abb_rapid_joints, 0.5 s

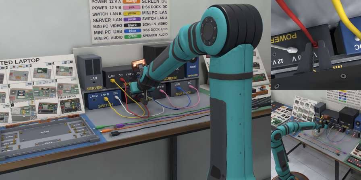R joints 7 -2 118 22 8 -24, 785 -76 57, 83 -5 -55, 5 100 -1, 11. Camera -426 499 415, 88 -42 -24, -44 -90 -4
MoveAbsJ [6.9,-1.5,117.9,22.2,7.8,-24.3], vmax, fine, tool0;
g_MoveTo 10.6;

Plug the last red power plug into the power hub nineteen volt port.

MoveAbsJ [6.9,-0.7,117.0,22.0,7.8,-24.1], vmax, fine, tool0;
g_MoveTo 0.3;
